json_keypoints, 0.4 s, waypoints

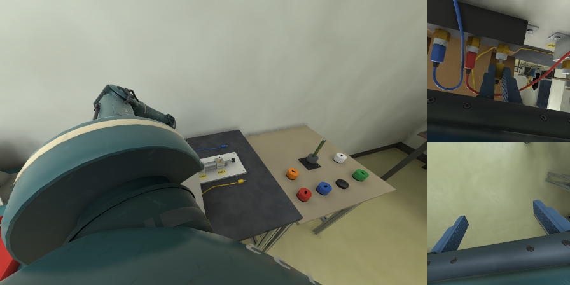R 275 -511 358, 0 0 -100, 0 100 0, 110. L 172 529 100, -29 -81 -51, 94 -33 -1, 13. Base. Head 55 41. Camera 78 69 585, 44 62 -65, 82 -57 0
{"right": {"points": [274.6, -511.1, 477.6, 274.6, -576.1, 357.6, 274.6, -446.1, 357.7]}, "left": {"points": [205.9, 626.3, 161.7, 187.1, 523.8, 100.1, 156.2, 534.5, 100.2]}, "base": [0.0, 0.0, 0.000], "head": [0.961, 0.708]}

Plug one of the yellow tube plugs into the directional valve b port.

{"right": {"points": [274.7, -510.8, 477.9, 274.7, -575.8, 357.9, 274.6, -445.8, 357.9]}, "left": {"points": [205.8, 625.2, 156.1, 181.0, 525.7, 93.0, 162.1, 532.3, 93.2]}, "head": [0.959, 0.708]}
